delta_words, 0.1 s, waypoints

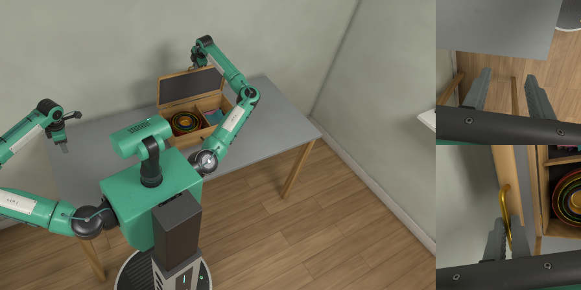R -11 1091 1544, -19 92 34, 44 39 -81, 8. L -540 1112 916, 1 100 0, 42 0 -91, 44. Base. Camera 2293, 8 75 66, 99 -11 0

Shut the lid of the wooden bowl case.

R right 23 down 6 near 40 tipaway 2 tipleft 1 close 2 L down 1 tipaway 0 B500500500
